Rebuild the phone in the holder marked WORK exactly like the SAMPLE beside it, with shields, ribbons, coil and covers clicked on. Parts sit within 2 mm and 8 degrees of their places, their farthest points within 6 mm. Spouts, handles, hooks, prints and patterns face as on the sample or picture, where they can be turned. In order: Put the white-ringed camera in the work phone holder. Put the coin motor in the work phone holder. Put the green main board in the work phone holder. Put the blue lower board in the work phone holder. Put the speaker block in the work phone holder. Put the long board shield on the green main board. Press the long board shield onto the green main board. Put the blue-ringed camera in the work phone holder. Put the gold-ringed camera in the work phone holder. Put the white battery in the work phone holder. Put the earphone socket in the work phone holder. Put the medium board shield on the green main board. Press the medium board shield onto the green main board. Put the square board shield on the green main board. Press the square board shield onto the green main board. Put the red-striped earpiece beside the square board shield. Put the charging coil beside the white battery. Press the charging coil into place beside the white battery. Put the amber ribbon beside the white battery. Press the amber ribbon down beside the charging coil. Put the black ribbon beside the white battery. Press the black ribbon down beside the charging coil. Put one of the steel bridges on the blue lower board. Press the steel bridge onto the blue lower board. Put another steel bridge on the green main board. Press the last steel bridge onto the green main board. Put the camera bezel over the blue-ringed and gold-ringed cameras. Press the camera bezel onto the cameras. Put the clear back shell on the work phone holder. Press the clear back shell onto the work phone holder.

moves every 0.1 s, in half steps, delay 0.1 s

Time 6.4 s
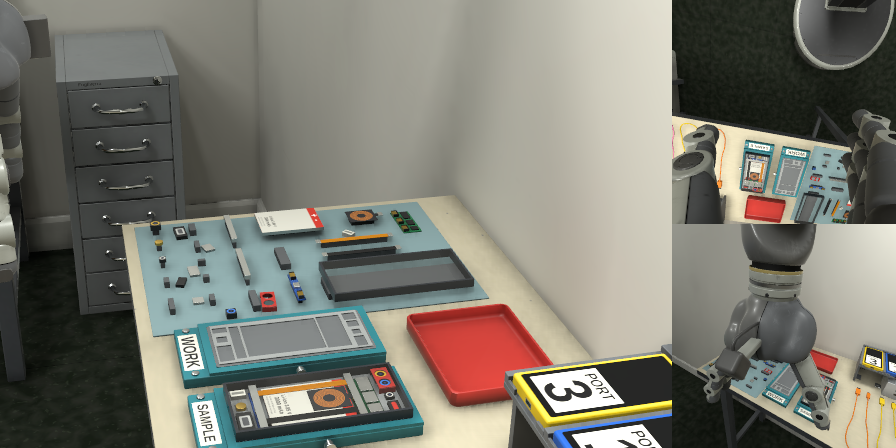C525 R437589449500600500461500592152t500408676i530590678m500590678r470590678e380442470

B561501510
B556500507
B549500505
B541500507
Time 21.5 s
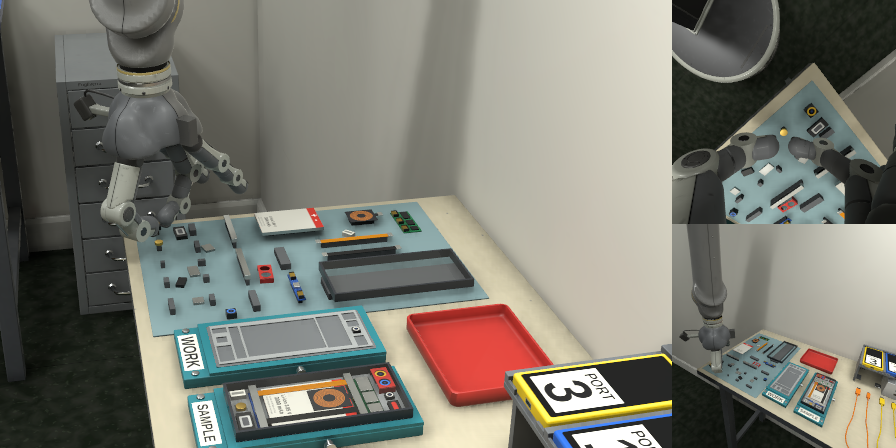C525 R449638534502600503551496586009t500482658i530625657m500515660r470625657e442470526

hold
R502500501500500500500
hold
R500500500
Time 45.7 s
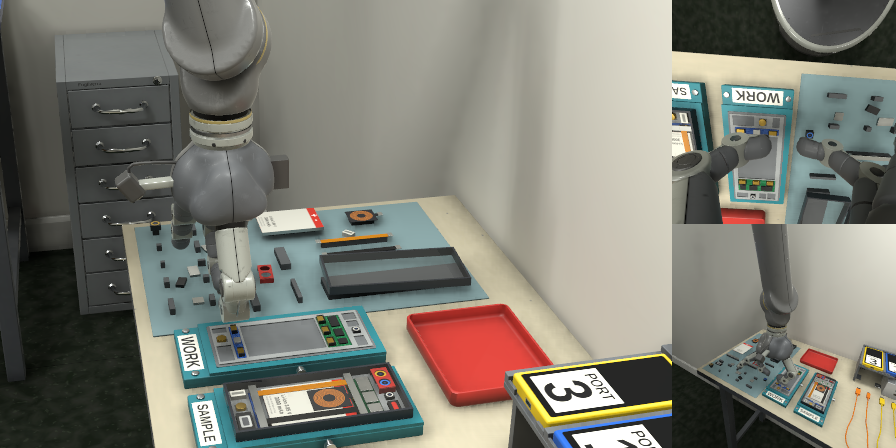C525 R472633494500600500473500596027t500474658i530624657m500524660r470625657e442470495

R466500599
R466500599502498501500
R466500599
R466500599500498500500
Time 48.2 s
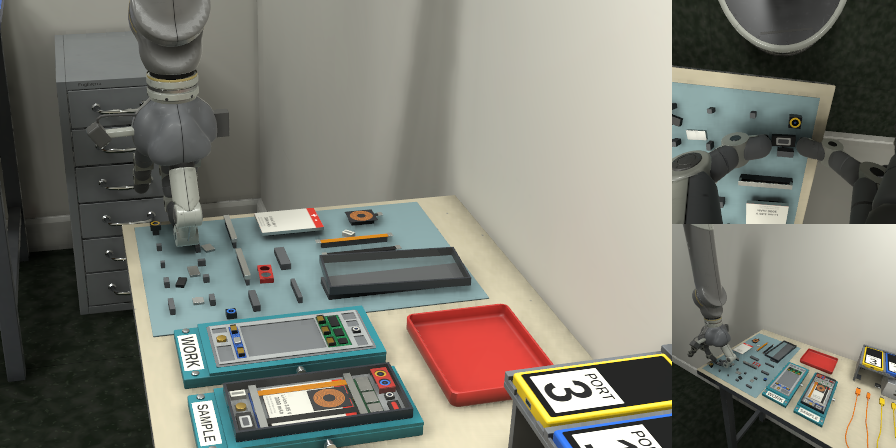C525 R454643545500600500470500595027t500474658i530624657m500524660r470625657e441476540

Rt500507500m500494500
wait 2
Rt500499499m500498499
Rt500500499i500497503m500496498r500497502
Ri500496504r500496504
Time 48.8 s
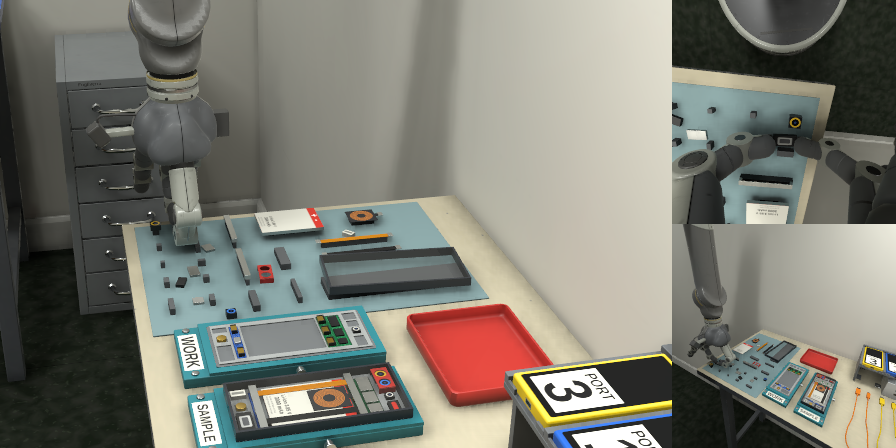C525 R454643545500600500470500595020t500477658i530624657m500521661r470624658e441476540

R500494500t500501499i500495505r500494505
R500482500i500494505r500494505
R502466491i500497502r500496503
R508454478500502500500i500499500r500497502
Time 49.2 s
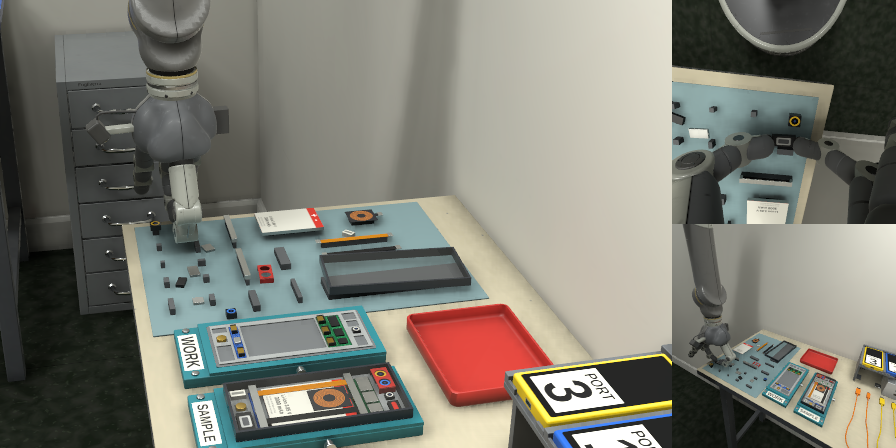C525 R454640545500600500470500595020t500477658i530618663m500520661r470618663e440472539

R513460453i500498501
R521474426
R527488405500502500500e511490428
R530496397e513500422
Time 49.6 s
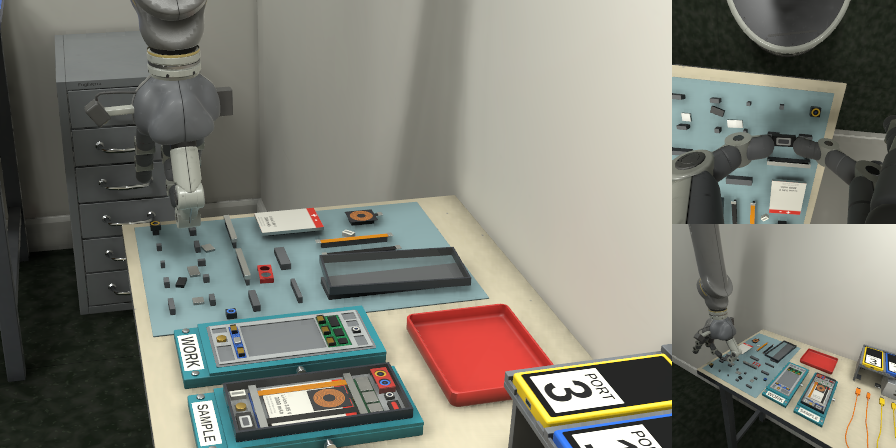C525 R458633532500600500471500596020t500477658i530616664m500520661r470616664e440466526

R530500397500502500500e513504417
R530500397e510504414
R530500397500502500500
R528500398498504499500
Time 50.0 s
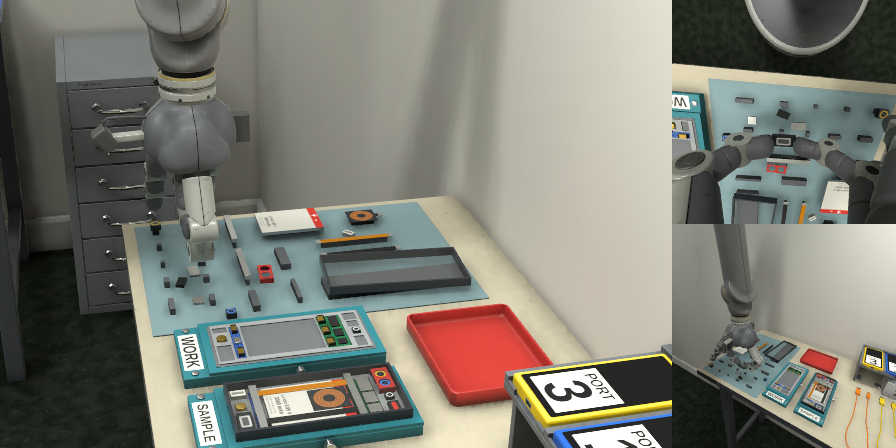C525 R464632509500600500472500596020t500477658i530616664m500520661r470616664e442467507

R530500400
R530500400500502500500
R527502405500502500500
R524504416
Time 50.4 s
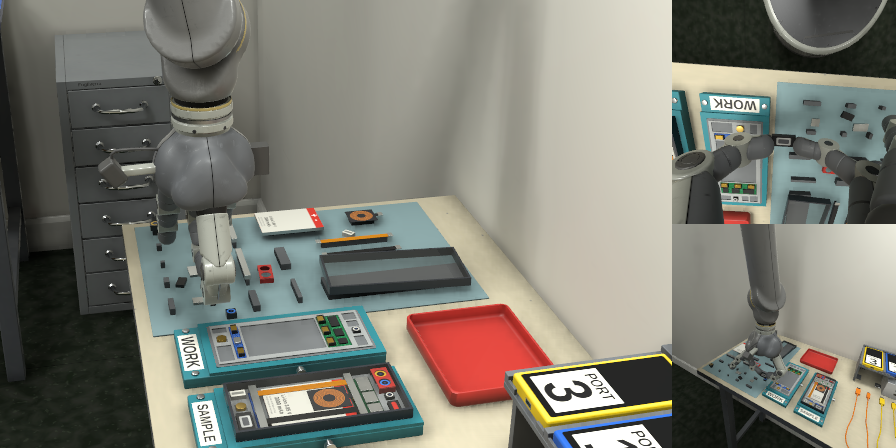C525 R471632487500600500474500597020t500477658i530616664m500520661r470616664e441470490

R518510432498502499500
R514518446
R511522465500502500500
R506522484
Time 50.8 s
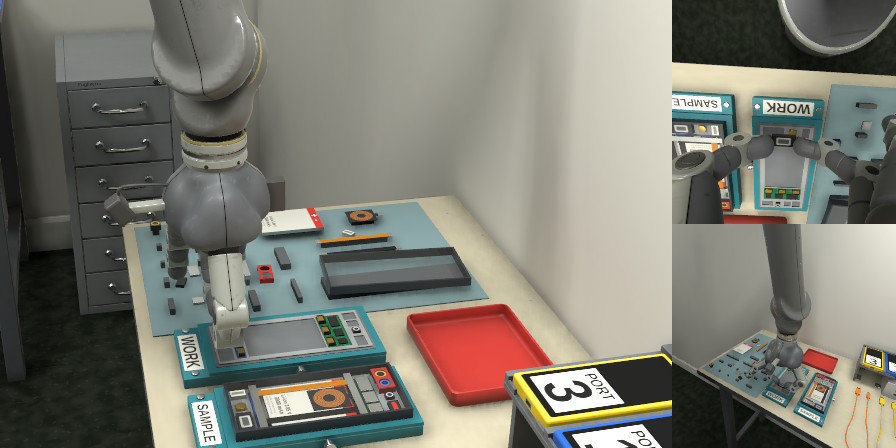C525 R475636472500600500476500597020t500477658i530616664m500520661r470616664e441475481

R501514496
R499506502
hold
hold
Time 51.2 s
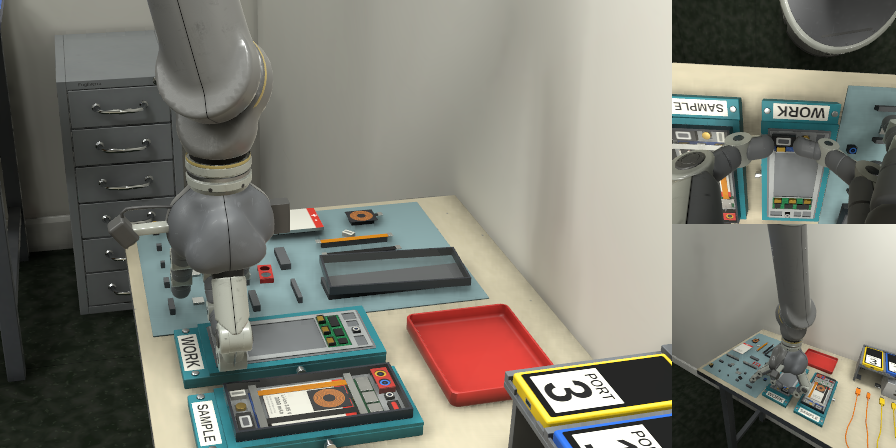C525 R475638471500600500476500597020t500477658i530616664m500520661r470616664e442476480

R500502503
R500504503
R500504500
hold
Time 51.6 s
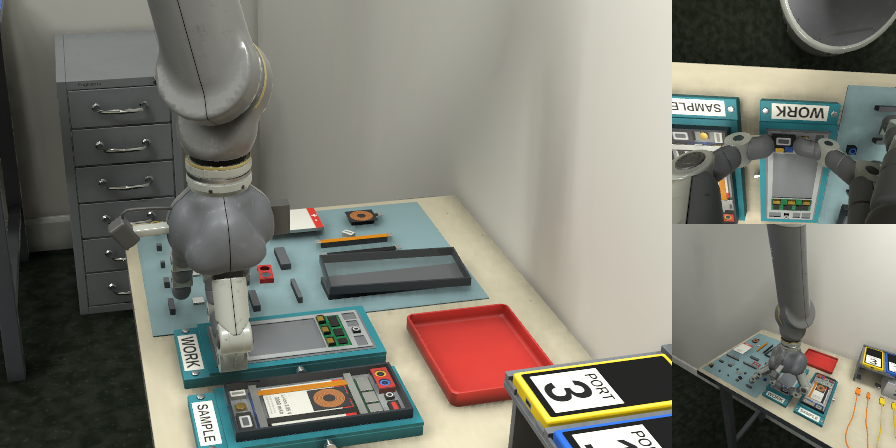C525 R475639472500600500476500597020t500477658i530616664m500520661r470616664e442477480

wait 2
Rm500498499
Rt500501500m500499500
Rt500499500m500501500
Rt500497500m500502500
Rm500503500
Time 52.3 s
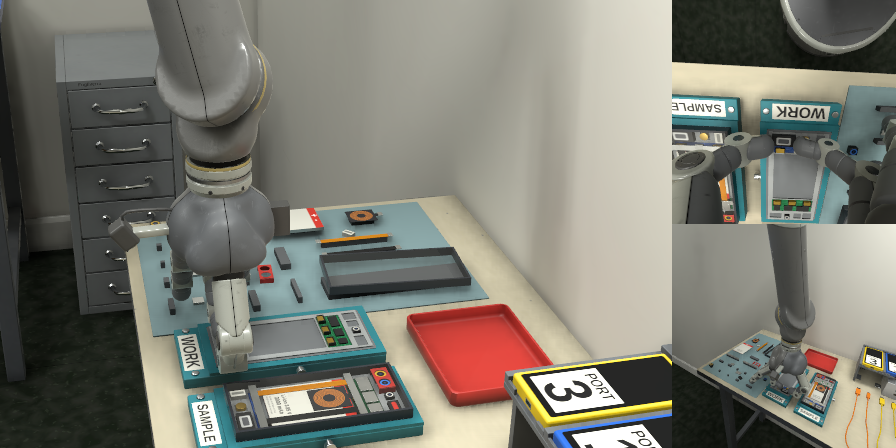C525 R475639472500600500476500597022t500476658i530616664m500521661r470616664e442477480

Rt500499500i500504497r500504497
Ri500506495r500506495
R500494500i500507495r500507495
R500488500i500505496r500505496
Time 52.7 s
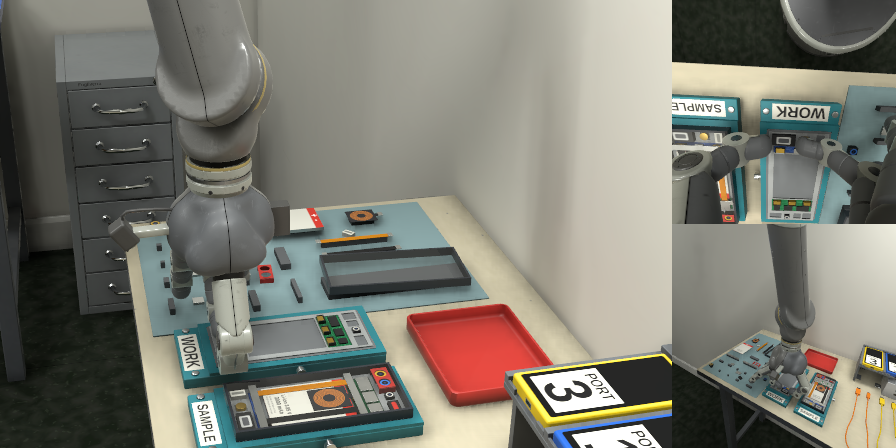C525 R475638472500600500476500597025t500475658i530621660m500523661r470621660e442476480

R500490500i500503498m500500499r500503497
hold
Ri500503497
Rr500501499
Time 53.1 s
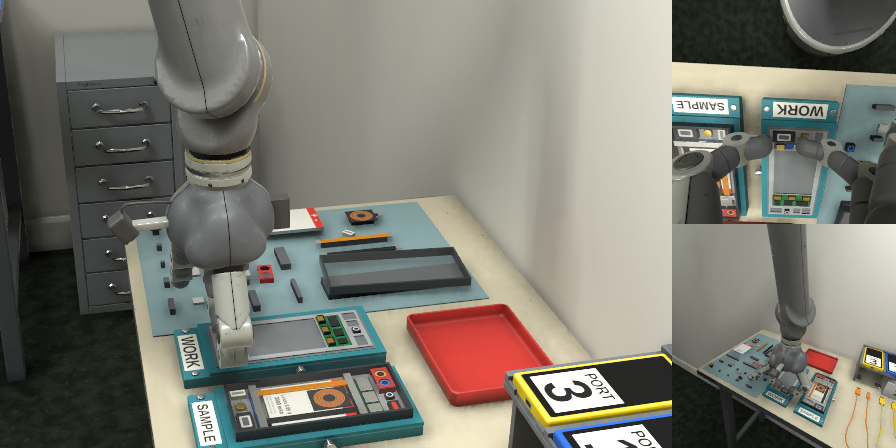C525 R475637472500600500476500597025t500475658i530623659m500523660r470624657e442475480

R499498502t500504500i500502498m500496500
R498490506500504500500t500505500m500495500
R497484513500510500500m500495500
R493484523500520500500t500504500m500496500
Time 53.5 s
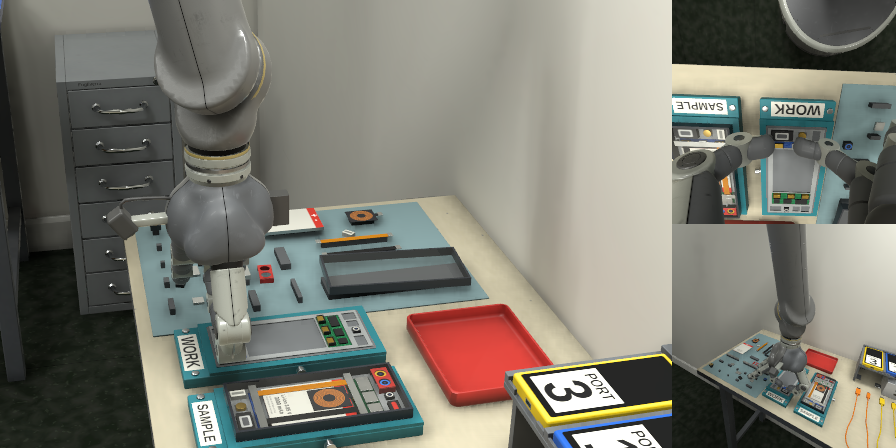C525 R475635474500600500481500598016t500479658i530622659m500518660r470624657e441474482

R491488532500528500500t500501498i500502498m500496498r500500501
R489494535499532502500t500508495i500499501m500486492r500497503
R490496536499536502500t500501499i500502498m500496499r500499501
R489498538500536500500t500507497i500500499m500490496r500495504
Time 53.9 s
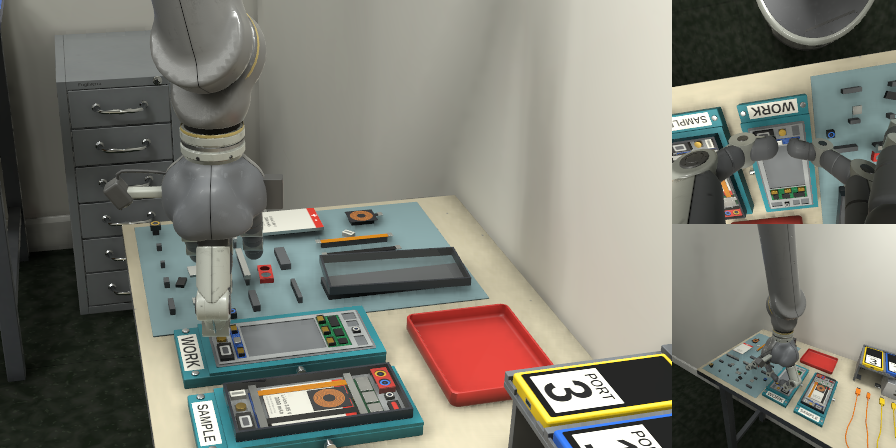C525 R473634482500600500507500600003t500484656i530621660m500510656r470623659e442471490

R490498536500536500500t500498503i500504496m500507505r500502498
R489500538500536500500t500498502
R489500538500536500500i500503497m500508504
R489500538500536500500i500503497
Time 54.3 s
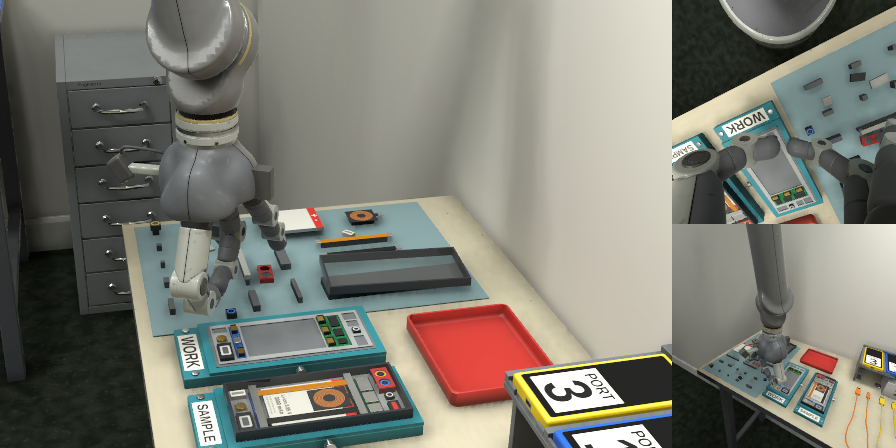C525 R470633490500600500535500594010t500483657i530619662m500515660r470624657e443470498

R490500536500536500500
R490500536500536500500i500506494
R489500538500536500500
R489500535500536500500
